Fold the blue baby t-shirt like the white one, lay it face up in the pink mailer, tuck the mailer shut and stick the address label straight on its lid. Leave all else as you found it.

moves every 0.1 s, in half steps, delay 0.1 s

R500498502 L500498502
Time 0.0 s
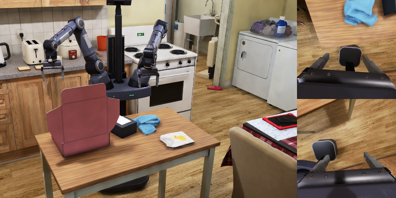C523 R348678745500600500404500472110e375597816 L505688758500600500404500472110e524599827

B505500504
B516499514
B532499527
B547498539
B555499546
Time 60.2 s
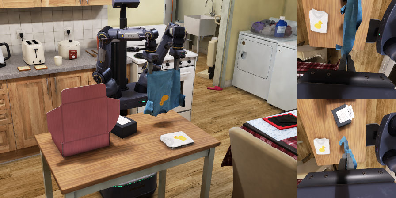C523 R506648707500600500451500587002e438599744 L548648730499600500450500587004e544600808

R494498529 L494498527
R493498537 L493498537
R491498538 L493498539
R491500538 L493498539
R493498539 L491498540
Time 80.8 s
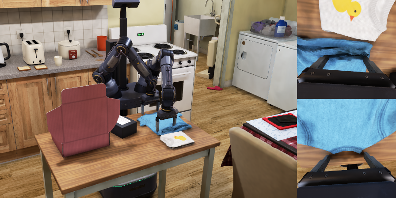C523 R510734753500600500413500451110e464613737 L534733689500600500413500451110e531634757

L510500483
L510498483
L510498481
L510498481
L511498478
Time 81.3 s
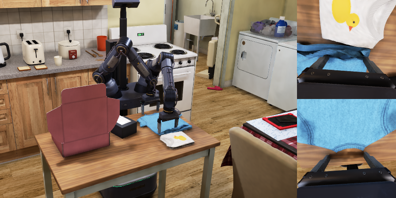C523 R510734753500600500413500451110e465614737 L537733684500600500413500451110e532638755

L512498480
L507500489
hold
L500498500
hold
hold
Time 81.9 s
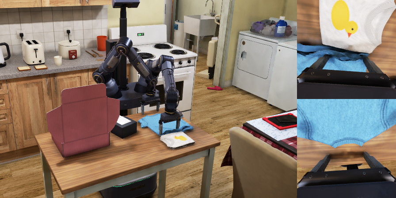C523 R510734753500600500413500451110e465614737 L539733681500600500413500451110e532643752

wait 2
R501488496
R505480491
R508476485
R510482481
R515488474
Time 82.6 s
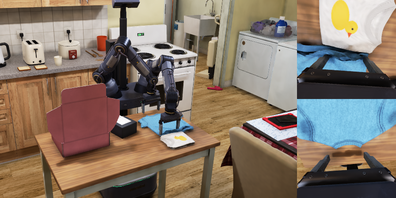C523 R511730750500600500413500451110e462613736 L539733681500600500413500451110e532643752

R518496467e497516474
R521500463e501520474
R519502463
R516504470500500500500
R513508478
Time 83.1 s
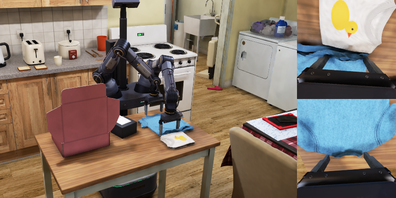C523 R516730741500600500413500451110e461616731 L539733681500600500413500451110e532643752

R510516485
R507520489500500500500
R503514496
hold
hold
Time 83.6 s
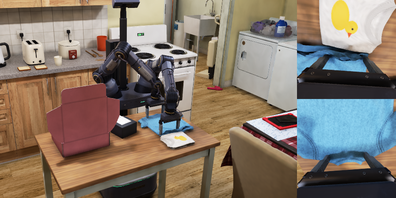C523 R518734738500600500413500451110e464619729 L539733681500600500413500451110e532643753

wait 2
R498502502
hold
R495504509
R492502515
R488502518
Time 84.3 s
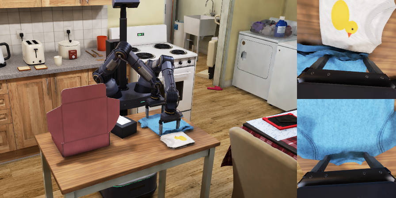C523 R518734738500600500413500451110e464619729 L539733681500600500413500451110e532643753

R488504520
R487502520
R487502520
R488502520
R489502522
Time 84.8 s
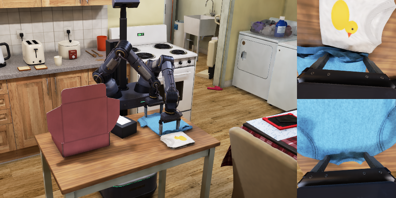C523 R515734743500600500413500451110e464617731 L539733681500600500413500451110e532643752

R487502522
R487502522
R487502522
R487502522
R487502522
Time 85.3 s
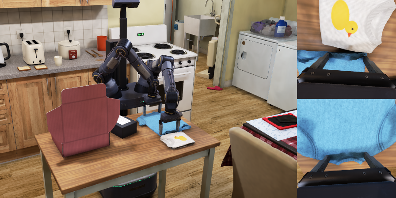C523 R513734747500600500413500451110e464616734 L539733681500600500413500451110e532643752

R488502520
R492502513
hold
hold
hold
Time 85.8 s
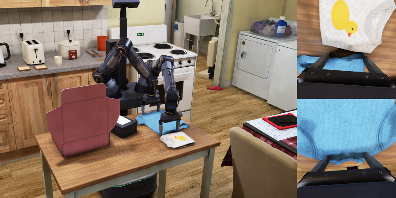C523 R511734751500600500413500451110e465614736 L539733681500600500413500451110e532643752

L501482508500498500496
L504468514500498500490
L509462519500500500490
L511470525500500500491
L516482532
L519492538500500500488
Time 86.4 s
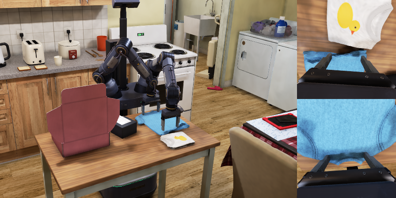C523 R511734751500600500413500451110e465614736 L540727684500600500413500450093e533637756

L524498543
L527498549500500498490
L529498555
L529498555502500500490
L532498556
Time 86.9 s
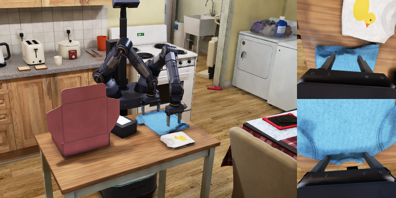C523 R511734751500600500413500451110e465614735 L547726695501600499413500450071e538628763

L529498553500500500494
L527498549
L521498540
L513498522
hold
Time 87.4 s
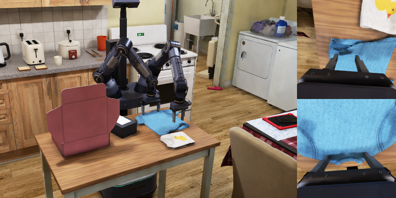C523 R511734751500600500413500451110e464614735 L555726708500600500413500450055e543622770

hold
hold
L500506502
L503512504500500500497
L504518503
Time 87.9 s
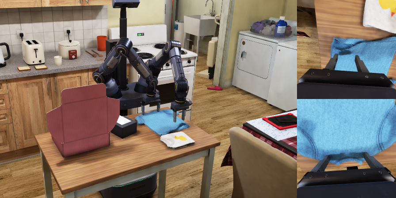C523 R511734751500600500413500451110e464614735 L556727709500600500413500450055e543622771

L506520503
L506520503500500500497
L508518503500500500495
L508514501
L508512501
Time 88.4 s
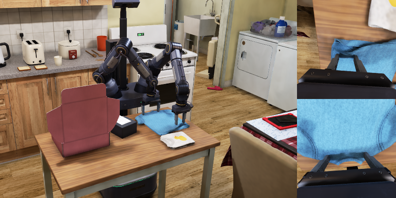C523 R511734751500600500413500451110e464614735 L558732709500600500413500450047e545624769

L508504499
L510500497
L509498493
L511498489
L512498484
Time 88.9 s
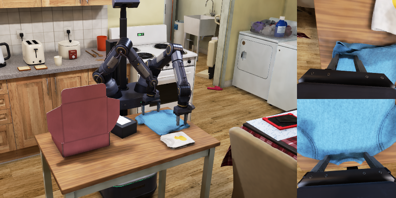C523 R511734751500600500413500451110e464614735 L560734708500600500413500450047e546626768

L514498482
L513498480
L513498476
L513500474
L512500472
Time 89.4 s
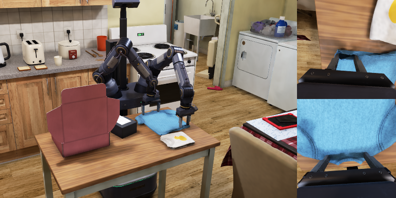C523 R511734751500600500413500451110e465614735 L564733702500600500413500450047e547630766

L511500474
L511498474
L511498474
L511498474
L507500479
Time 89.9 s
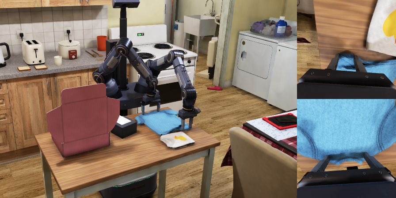C523 R511734751500600500413500451110e464614735 L567734695500600500413500450047e548637762

L506498483
L503498490
hold
hold
hold
R498490502 L498484500500500500497
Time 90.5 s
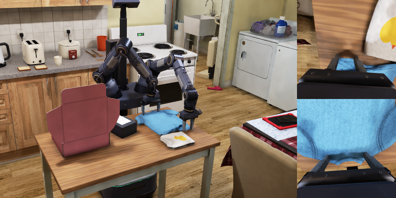C523 R511734751500600500413500451110e464614735 L569734692500600500413500450047e548641760

R498476502 L494468497
R496464501 L489458493
R496460497500500500493 L485458494
R495468495 L483466492
R495474493500500500483 L479474491
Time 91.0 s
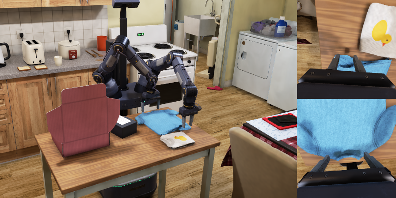C523 R510728750500600500413500451110e460611736 L567726690500600500413500450044e546638760

R489478489 L470482488
R486480486500500500480 L466482486500500498496
R481480480 L458482485
R476482475500500500489 L453482484
R472482469 L447484481
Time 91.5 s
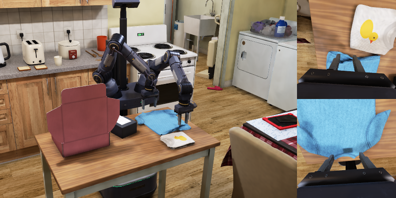C523 R507722747500600500413500451074e454609735 L558721687501600500413501450040e542636759

R469486466500500500490 L443488479498500502497
R467486462 L437490480
R464490460500500500491 L437490480500500500500
R462492459 L433492479
R462494459500500500493 L435494478500500500497
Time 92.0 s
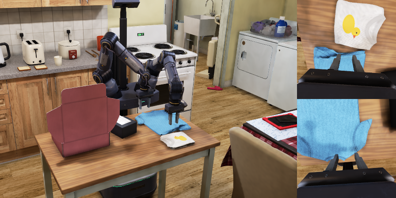C523 R499719737500600501413500451051e443606733 L543718681500600500413500450037e534636756

R464494460 L439496482
R467496462498500500494 L441496484
R469498466 L448496485
R474498471e474504489 L456498488
R484498484 L473498494
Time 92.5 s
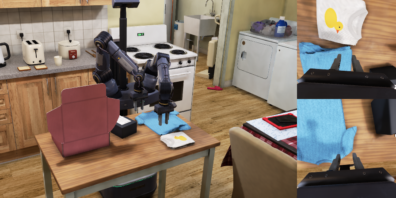C523 R490718727500600500413500451038e434605732 L528718676500600500413500450034e526639753

hold
R500498502 L500498502
hold
R502500500 L500502502
R504512497 L501512504
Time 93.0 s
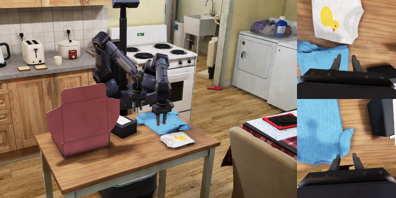C523 R488718725500600500413500451038e431606731 L525718675500600500413500450034e524640752

R505524493500500500497 L501524504500502500497
R506534487 L503534506
R508540485 L501542508
R510544485 L501546508
R510544483500500500497 L501546508498500500497
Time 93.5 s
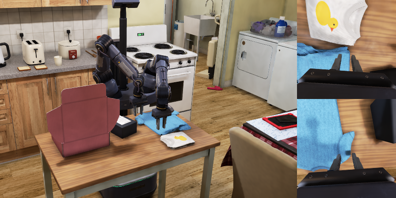C523 R490726722500600500413500451035e436609727 L526726676500600500413500451031e524642751

R508538485 L501540506
R505528489 L501528504
R503514496 L501516504
R502506500
hold
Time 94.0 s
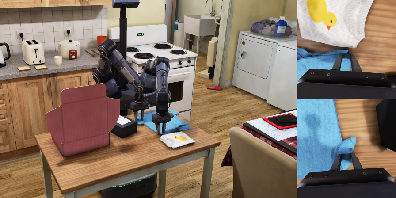C523 R492734719500600501413500451032e442614722 L526734677500600500413500451028e525645750

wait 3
R498500502 L498502502
R500504502500500500490 L501504504500500500491
R503504504500500500490 L503506504
R505504505500500500490 L505506505500500500490
R507504505 L507506507
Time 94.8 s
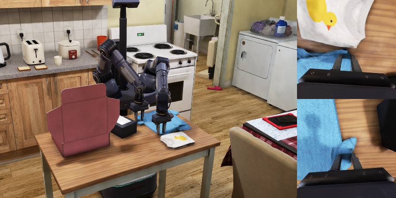C523 R492734719500600501413500451032e442615722 L526734677500600499413500451028e525645750

R507504505 L507506507500500502490
R505504505500500502490 L505506505500500502491
R507504505500500500490 L505506505
R505504505500500500493 L505506507500500500497
R505504507500500500494 L505506507
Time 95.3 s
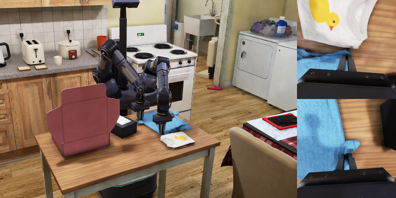C523 R493734720500600501413500451013e444615722 L527734678500600499413500451008e526645750

R505504507 L505506507
R505504505 L507506507
L505504507
R503504504
hold
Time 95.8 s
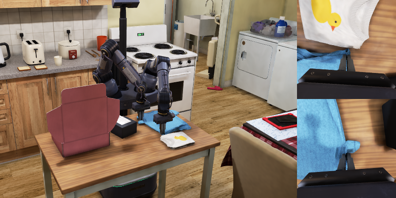C523 R494734720500600500413500451005e445615722 L528734678500600499413500451003e526644751

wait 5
R501502504
R503494504498500502500 L503498506501500504500
R505482505497500504500 L505490507497500508500
R507474507497500506500 L509484507495500511500
R507468509495500509500 L507478507494500513500
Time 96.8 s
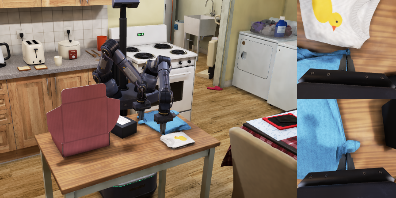C523 R495733720499600499413498451005e445614724 L529734679498600499413497451003e528643752

R509472509495500509500 L507480507494498513500
R513476510493500509500 L509484507492498515500
R515482510493500511500 L511488509490500517500
R516488514492500513500 L511488509490500517500
R520490515492500513500 L513490510490500517500
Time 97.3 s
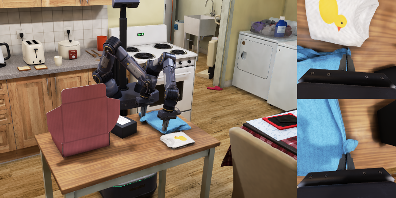C523 R498727722490599495414489451005e449612728 L531730680485599492415483451003e536638756

R522494517492500513500 L513492510488500520500
R524494517492500513500 L513496510488500520500
R522496517492500513500 L513496510488500518500
R522500517492500515500 L511500511488500518500
R520504517490500515500 L513500510488500518500
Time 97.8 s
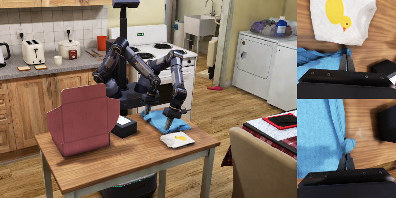C523 R504725726478597488416475452004e460614732 L535728682469594483419465453003e548637762

R520508517490500515500 L511504511490500517500
R518512516490500515500 L511506511492500517500
R516514514492500515500 L509508507492500515500
R514514512492500513500 L507508507492500513500
R512514513493500511500 L505508507493500511500
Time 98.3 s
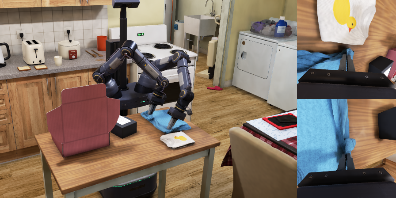C523 R509728730465591480420460455004e473620738 L538730684455586476425449457003e558640767

R510512511495500509500 L505506507495500509500
R507508505497500504500 L503504504497500504500
R500502502
hold
hold
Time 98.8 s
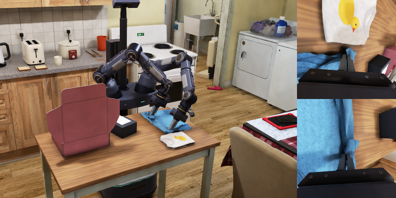C523 R512730732459588477423453457004e480624741 L540731685450582472429443459003e563643769

hold
hold
hold
R498498498
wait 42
R496498501500500500511 L496496501500500500513
R496496501500500500516 L494494499500500500518
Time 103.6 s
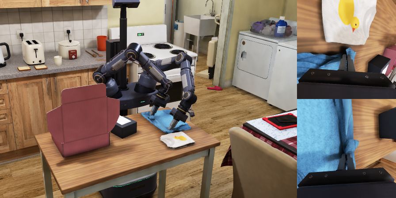C523 R512730731459588477423453457004e480624740 L540731685450582472429443459003e563643769

R494496499 L494494499
R492494499 L494492499
R492494497 L492492499
R492494497 L492492497
hold
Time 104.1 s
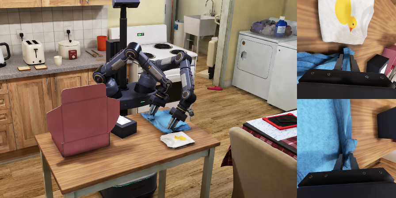C523 R511729731459588477423453456020e478623740 L538730685450582472429443459021e562642769

hold
hold
R507498505 L505498505
R515498510502500498500 L511498511
R524496515 L518496514500500498500
R526496517502500498500 L520496513
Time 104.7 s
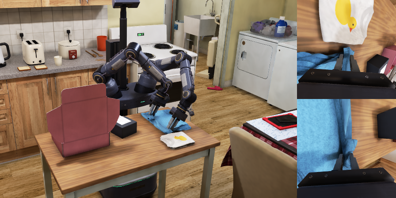C523 R512729731459588477423453456020e479623740 L539729685450582472429443459021e562642769

R529496520501500496500 L522494515501500496500
R529494520501500496500e510510501 L524492517501500496500
R529490522503500494500 L527488519505500491500
R531488522507500489500 L529488520508500487500
R530482526510500485500 L529482520510500481500
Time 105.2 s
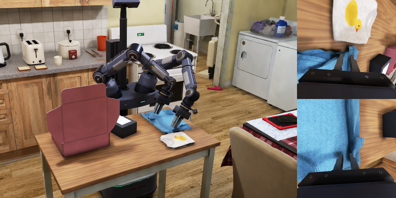C523 R520727736462590479422457456020e481625742 L546728689453584474427446458021e564639772

R530474526510500483500 L529476520511500478500
R530470526510500481500 L531474522515500476500
R530472526512500480503 L531476522515500476500
R530478526512500482500 L531480522513500476500
R532486528510500483508 L529482522513500478505
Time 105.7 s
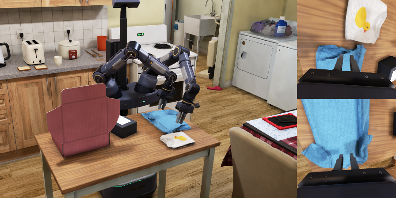C523 R528721742477596487416473452020e477621741 L555723694471594483418466453021e557631772

R532492528508500483500 L527486521512500480500
R532492530508500485504 L527488521512500480508
R530494528508500487500 L525492519510500483500
R528496527508500487504 L522492517510500485503
R525498523506500487500 L520494515508500487500
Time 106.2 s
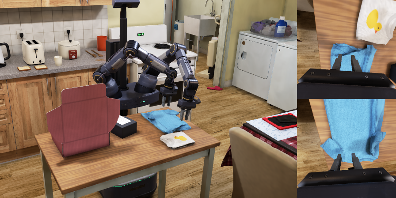C523 R537719749490599494414489451032e477620741 L562720699488599493414486451029e552627772

R523496521507500489500 L518494514508500487500
R521498519505500491500 L516496514506500487500
R516498516505500493500 L512498513505500489500
R508500511503500496500 L505498507503500496500
R503498504502500498503
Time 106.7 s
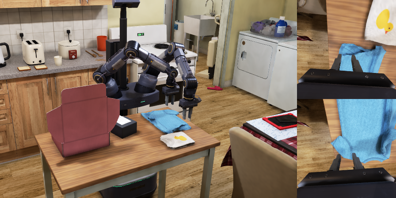C523 R543719754499600500413499451036e477620742 L567719702499600499413498451032e549625771

hold
R498498500
hold
hold
hold
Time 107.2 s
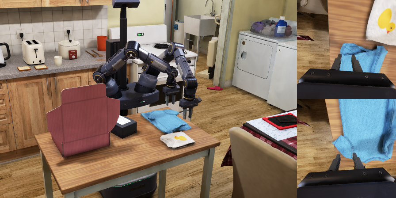C523 R544719755500600500413500451039e477621741 L568719703499600500413499451032e549625771

hold
hold
L496500501
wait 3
R485500492
R471500480
R462498471e470490474
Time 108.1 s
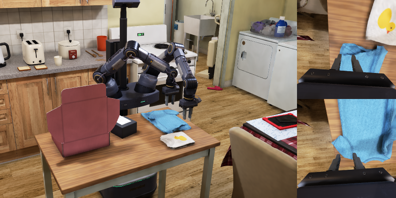C523 R542719754500600500413500451039e477620741 L568719703499600500413499451032e549625770

R460498469
R455498468
R453498464
R450498460
R448500460500500500497
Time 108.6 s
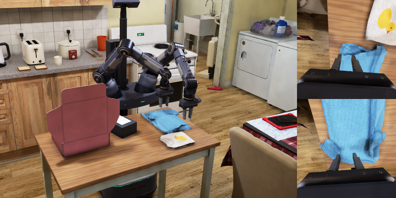C523 R531719745500600500413500451039e468617736 L568719702499600500413499451032e549625770

R446500461
R449498462
R451498464 L498498502
R451500466
R451500466
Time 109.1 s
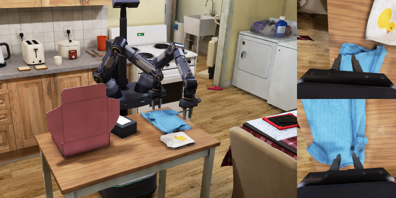C523 R518719735500600500413500451036e457613731 L567719703499600500413499451032e549625771

R455498468
R460500471e466498484
R462504475
R467518476
R471532480
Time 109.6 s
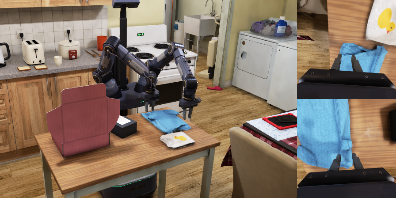C523 R508720727500600500413500451036e448611728 L567719703499600500413499451032e549625771

R480542488
R489542495
R498538500
R498532502
R498518502
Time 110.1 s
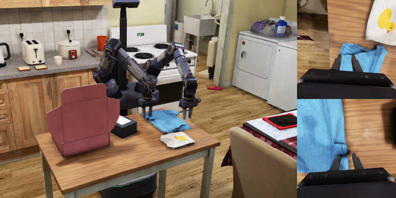C523 R504730725500600500413500451036e449614725 L567719703499600500413499451032e549625771

R498504502498500498500
hold
hold
hold
R502500502500500500491
R502500502500500500482
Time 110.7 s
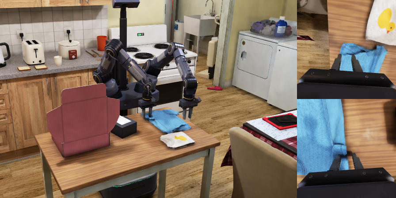C523 R504731725500600500413500451036e451615725 L567719703499600500413499451032e549625771

R504498503
R503498504500500500482
R503500506
R503500506500500500495
R504498503500500500495
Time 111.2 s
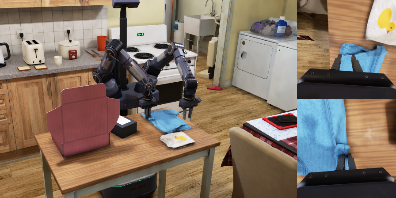C523 R506732726500600500413500451003e452615725 L567719703499600500413499451032e549625771

R504498503
hold
hold
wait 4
R498490502498500502500
R501480504497500504500
